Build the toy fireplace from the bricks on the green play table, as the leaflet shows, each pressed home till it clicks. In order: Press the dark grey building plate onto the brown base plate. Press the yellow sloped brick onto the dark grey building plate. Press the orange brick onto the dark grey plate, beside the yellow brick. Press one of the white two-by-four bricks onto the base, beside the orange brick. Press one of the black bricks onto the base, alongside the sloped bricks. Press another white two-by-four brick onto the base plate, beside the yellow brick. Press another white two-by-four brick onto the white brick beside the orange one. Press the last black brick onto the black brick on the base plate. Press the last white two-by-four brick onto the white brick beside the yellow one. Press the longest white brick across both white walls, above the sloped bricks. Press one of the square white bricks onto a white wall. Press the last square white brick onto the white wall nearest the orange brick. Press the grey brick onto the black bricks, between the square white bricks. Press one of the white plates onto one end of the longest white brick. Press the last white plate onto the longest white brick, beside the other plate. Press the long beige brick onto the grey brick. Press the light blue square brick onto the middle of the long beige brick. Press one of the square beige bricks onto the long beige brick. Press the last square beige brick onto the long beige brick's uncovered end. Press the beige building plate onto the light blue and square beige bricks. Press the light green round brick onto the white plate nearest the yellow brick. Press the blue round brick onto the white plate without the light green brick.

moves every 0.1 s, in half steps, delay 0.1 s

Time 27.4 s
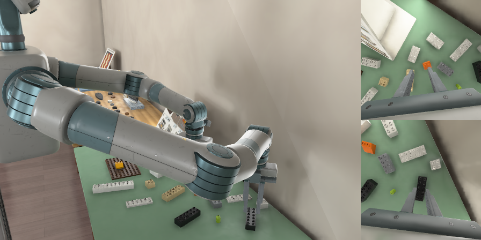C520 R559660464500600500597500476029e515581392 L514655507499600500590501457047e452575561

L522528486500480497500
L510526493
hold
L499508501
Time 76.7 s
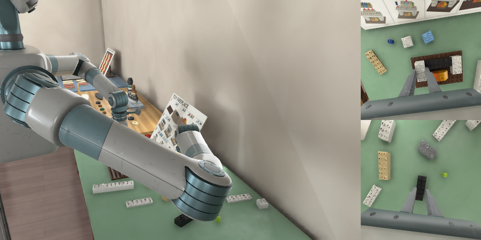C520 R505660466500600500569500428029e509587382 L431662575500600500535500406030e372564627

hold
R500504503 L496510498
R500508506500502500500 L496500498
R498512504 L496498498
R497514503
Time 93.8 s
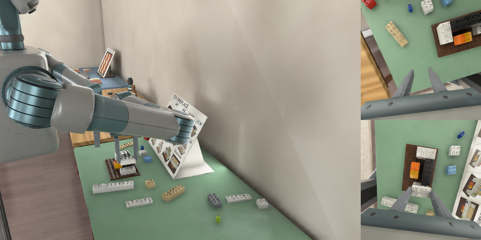C520 R442655544500600500594500535062e495591478 L397657593500600500522500402047e326557626

R497534497
R499526499
R499514501
R497504503
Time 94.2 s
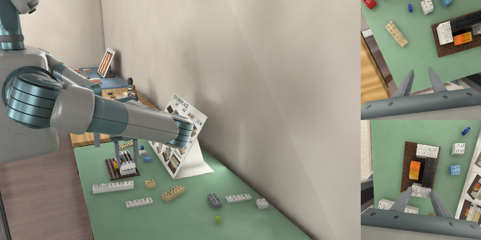C520 R442661544500600500594500535062e495593477 L397657593500600500522500402047e326557626

R496500498
R495498494
R500500494500500500500
R504500496
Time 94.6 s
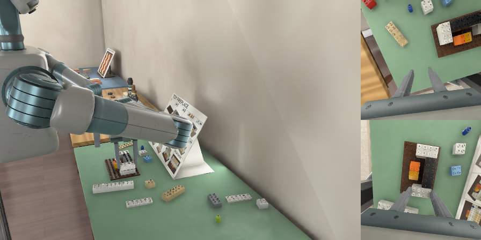C520 R441661544500600500594500535062e494593478 L397657593500600500522500402047e326557626

R503500500
R500502503
R499508501
R499516499
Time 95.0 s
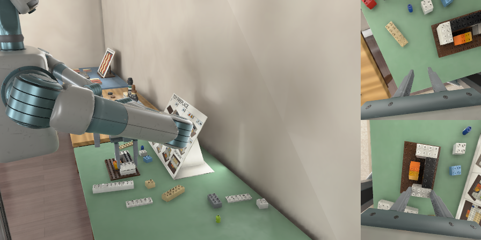C520 R442661544500600500594500535062e494593478 L397657593500600500522500402047e326557626

R499522496
R499526496
R499528496
hold
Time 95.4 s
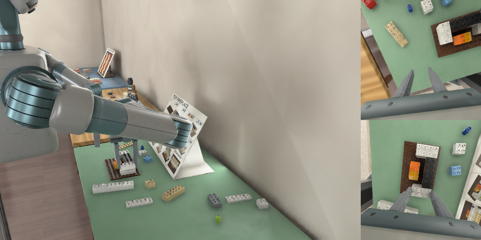C520 R442662544500600501594500535062e494594478 L397657592500600500522500402047e327557626

hold
R499510496
R499500496500500500510
R499498496500500500507
hold
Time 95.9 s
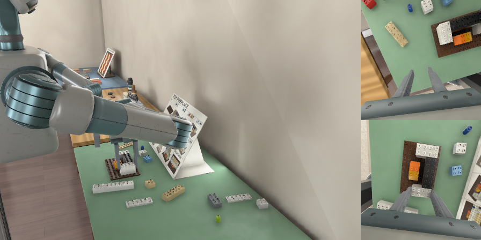C520 R442663544500600500594500535072e494594477 L397657593500600500522500402047e326557626

hold
R499492496
R500484497
R500474497
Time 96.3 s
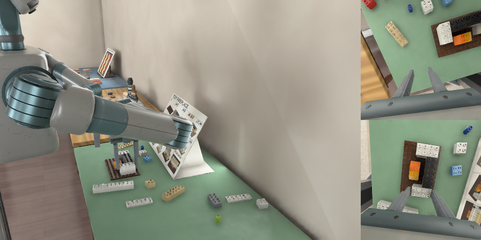C520 R441662544500600500594500535069e494594477 L397657593500600500522500402047e326557626

R499468499
R502464496 L502496496
R518462490500496500500 L512490481e524492508
R542462481500488500500 L529482463
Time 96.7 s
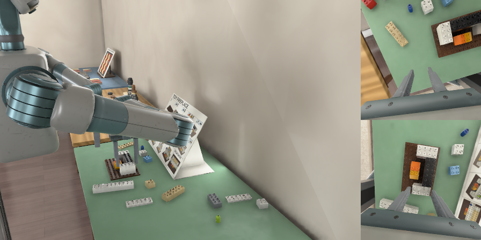C520 R442657544500600500594500535069e496591478 L398656592500600500522500402047e327557626

R574472466500478500500 L554480438
R600484453500470500478 L574482415
R619494444500464500500 L587488400
R626498440500462500500 L591494391
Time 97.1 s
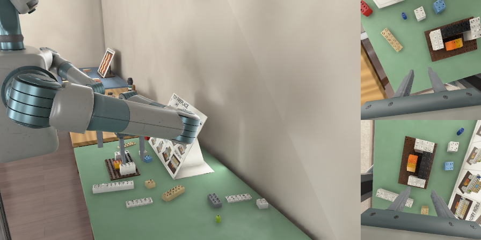C520 R453653539500600501589500546047e504586468 L406654583500600500522500402047e345558629

R629500440500460500500 L588496386e680524496
R629498440499460499500 L584498381e681524485
R629500440499460499500 L576498375e680526472
R629500440500462500500 L565498369e673534459
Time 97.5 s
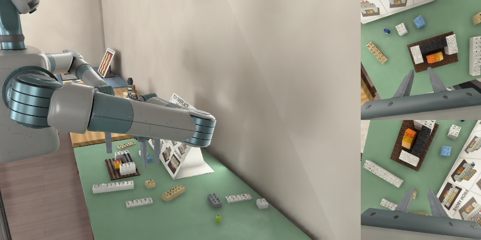C520 R474653530500600500577500564047e513581452 L420654565500600501522501402047e374562627

R629500440500462500500 L551498362e667538449
R631500439500462500500 L538498358e662542437
R631500439500460500500 L529498356e657544426
R631500439500460500500 L520500355e652544414
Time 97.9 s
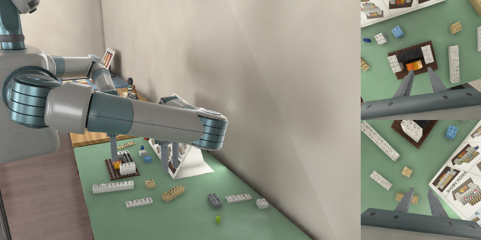C520 R494654520500600500561500579047e518576437 L429654544500600501522501402047e401568618

R629500440500460500500 L516500354
R629500440499460499500 L513504359
R629500440500460497500 L509518384
R629500440500460497500 L506532420
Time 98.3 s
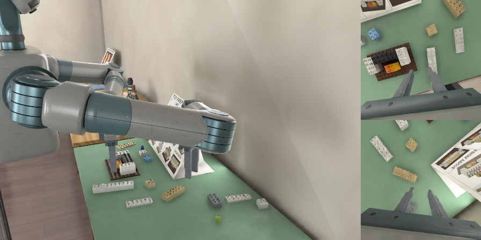C520 R515654511499600500542500591047e520573426 L431654522500600501522501402047e422576602

R629500440501460499500 L502536455
R622500447501462499500 L500530479
R588498461500472500500 L499520493
R549498477
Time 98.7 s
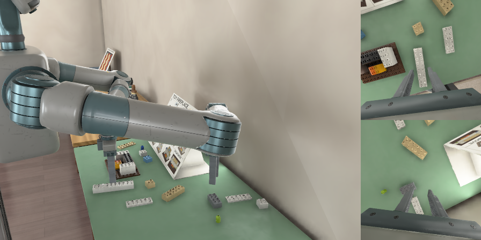C520 R535654502499600501522500598047e521571419 L432659514500600501522501402047e426581597

hold
hold
hold
R499498499
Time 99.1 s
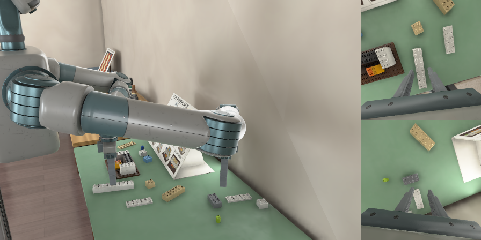C520 R540654500499600500518500598047e521570418 L432660514500600500522500402047e426582597

hold
hold
R496498501
L496500501
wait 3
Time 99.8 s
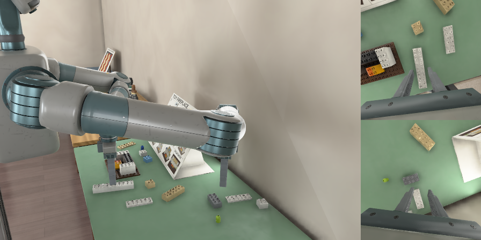C520 R540654500499600500518500598047e521570418 L432660514500600500522500402047e425582597

L499498501
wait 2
L499516501
L497534503
L497544503
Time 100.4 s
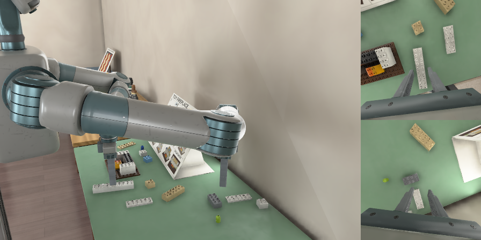C520 R540654500499600500518500598047e521570418 L432662514500600500522500402047e425583597

L499542501
L497528500
hold
hold
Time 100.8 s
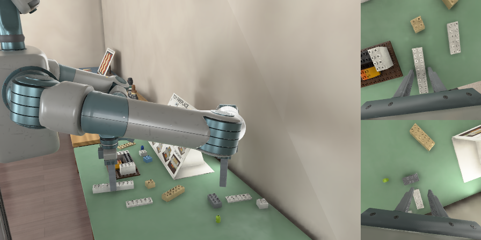C520 R539654500499600500518500598047e521570418 L432668514500600500522500402047e423587597

L497500500500500500460
L497500500500500500460
L497500500500500500461e501492504
hold
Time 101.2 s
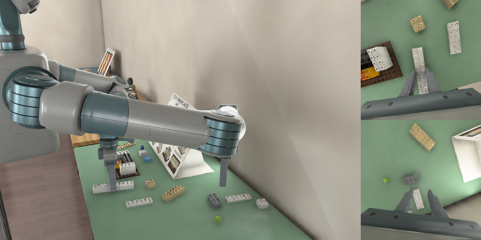C520 R539654500499600500518500598047e521570418 L432668514500600500522500402030e423587597

R500498500 L497498500
R515498492499496499500 L499490501
R535498485500490497500 L499478501
R565498471501480499500 L500460500
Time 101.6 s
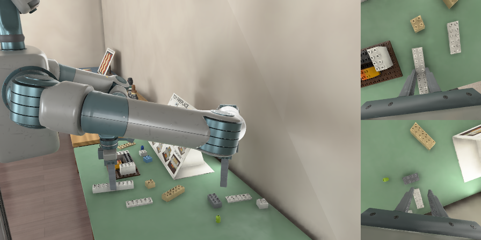C520 R542654499500600500516500599047e521570418 L432667515500600500522500402030e424586597

R587500459500472500500 L499446499
R603500453500468500500 L499430501500504500500
R609500450500466500500 L498424507500510500500
R612498450501466499500 L498432521500522500500
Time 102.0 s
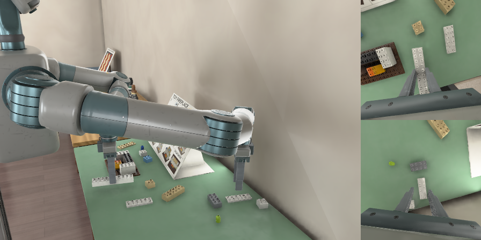C520 R557655493499600500500500600047e521570417 L432657515500600500520500402030e425579598

R609500450500468497500 L497448535500534500500
R587512459500474497500 L498468545500542500500
R561524472499480499500 L497480551500546500500e464446543
R532528485 L497488551500548500500e461450543
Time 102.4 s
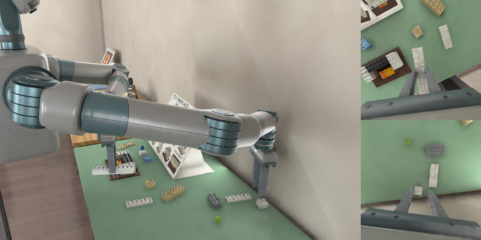C520 R572657486499600500484499599047e521570420 L432651521500600500500500400030e422570604

R515526492 L496490552500548500500
R504518496500498497500 L497492551500548500500
R499508499 L499492552500548500500
L499492552500548500500
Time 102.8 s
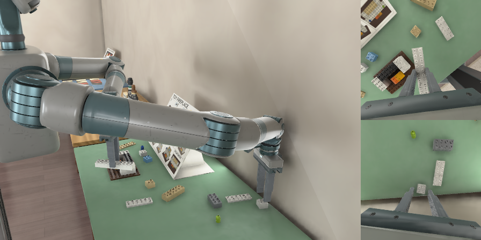C520 R574660485500600500482500598047e520572421 L432650529500600500474500404030e416564610

L499492552500548500500
L499492552500548500500
L497492551500548500500
L497492551501548499500
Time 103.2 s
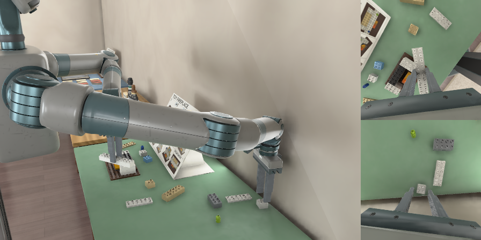C520 R574661485500600500482500598047e520572421 L432649537500600500449500414030e408558615

L497492551501548499500
L499492552501548499500e456462523
L499492552500550500500
L499492552500550500500
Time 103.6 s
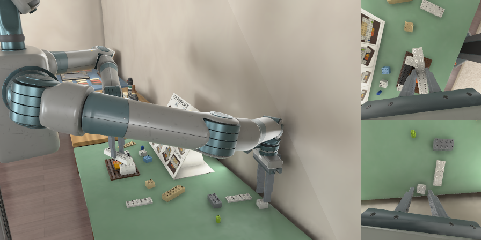C520 R574661485500600500482500598047e520573421 L432648546500600500428500431030e401553619

L497492551501548501500
L497494551500548500500
L499498550500546500500
L498508542500540500500
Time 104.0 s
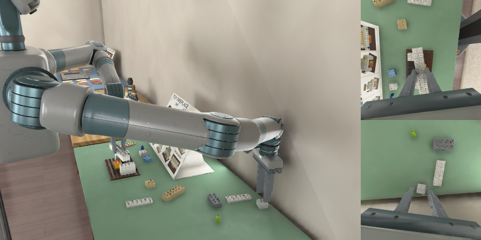C520 R574660485500600500482500598047e520573421 L432647554500600500412500452030e393549623

L497520532501532499500
L499524520501520499500
L498526510
L500522503
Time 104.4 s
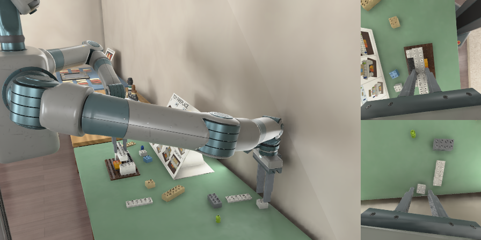C520 R574660485500600500482500598047e520573421 L432650558500600500406500465030e390550624

L497518500
L499512499
L499508499
hold
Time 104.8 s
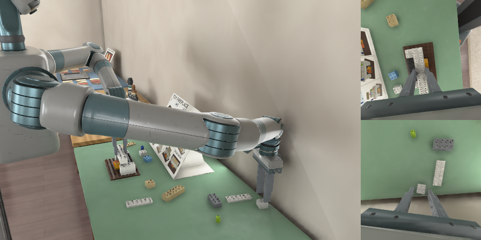C520 R574660485500600500482500598047e520573421 L432653558500600500406500465030e390551624

hold
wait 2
L497504500
L497512500
L496516498
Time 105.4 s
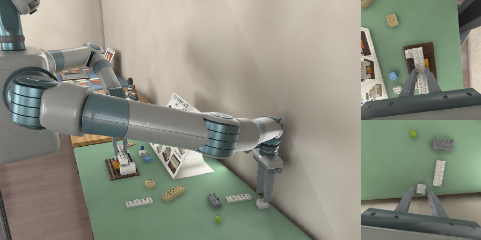C520 R574660485500600500482500598047e520573421 L432654558500600500406500465030e390552624

L496516498
L497510503
L498502504
L496502501
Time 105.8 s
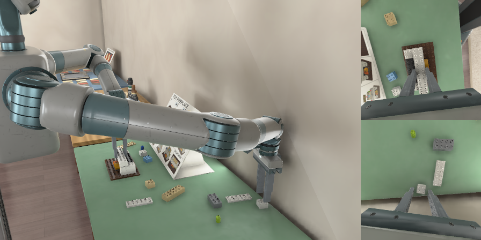C520 R574660485500600500482500598047e520573421 L432656558500600500406500465030e390554624

L496500496
L500500494
L503500494
L503500500e504496499
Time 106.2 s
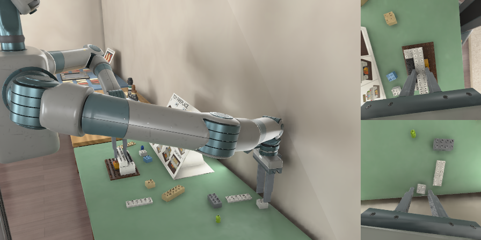C520 R574660485500600500482500598047e520573421 L432656558500600500406500465030e391554623

L500502506e501494499
L497508503
L496516498
L496522498
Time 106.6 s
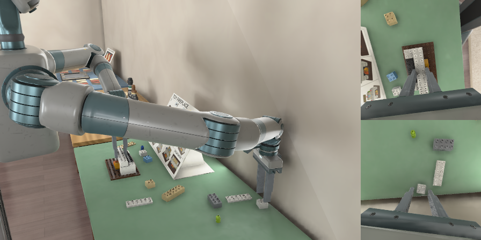C520 R574661485500600500482500598047e520573421 L432656558500600500406500465030e391553623

L496528498
hold
hold
hold
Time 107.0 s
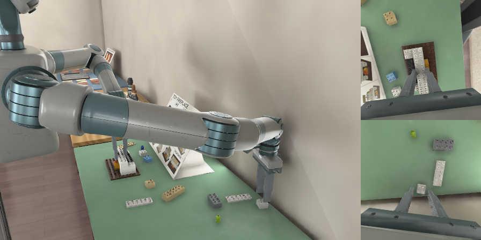C520 R574660485500600500482500598047e520573421 L432657558501600500406501465030e391554623

R499520501500502500500 L496512498
R497538503 L496502498
R497546503 L496500498
R497542503500502500500 L496498498
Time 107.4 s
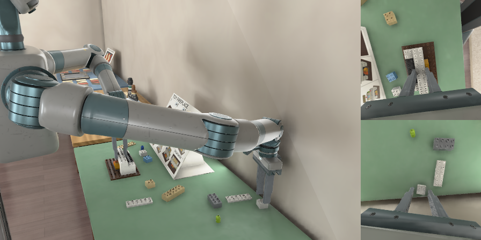C520 R574664485500600500482500598047e520575422 L432657558501600500406501465030e391554623

R497526500
hold
hold
R496500498500500500460 L496498498499500501510
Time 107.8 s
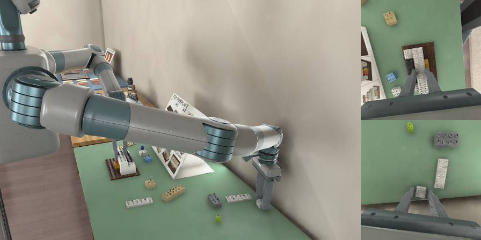C520 R574669485500600500483500599047e519577423 L432657558501600500406501465030e391554623

R496498498500500500460 L497498497499498501507
R497498500500500500460 L499500499
R499498499500500500490
R499496499500500500490 L499498499500500500500
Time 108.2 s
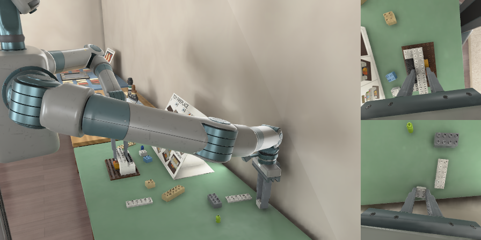C520 R573669485500600500483500599030e519577423 L432657558500600500407500464037e391554623

R499488499500500500490 L499486499
R497476500 L499474499
R499460499 L499466499
R494448500 L499466501
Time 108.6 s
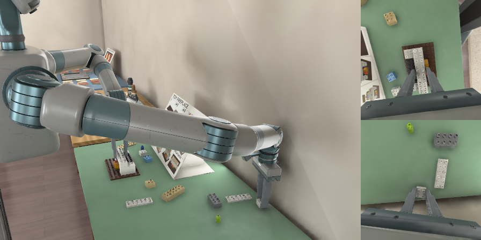C520 R574667485500600500483500599030e520576423 L432655558500600500406500465037e390552624

R478442509 L501464507500490500500
R455444519500498500500 L506464516500480500500
R422456536500496500500 L510472526500468500500
R393466548500496500500 L514484536500458500510
